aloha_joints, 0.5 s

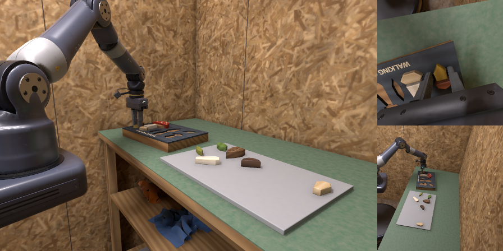R joints -25 58 61 0 61 32, 578 247 58, 0 0 -100, 12 99 0, 34. Torso joints 499. Camera -89 -609 286, 75 62 -22, 64 -77 0
[-0.443, 1.013, 1.064, 0.004, 1.062, 0.559, 0.31, 0.499]

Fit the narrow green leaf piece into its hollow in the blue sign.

[-0.374, 0.897, 1.149, 0.000, 1.090, 0.373, 0.29, 0.499]
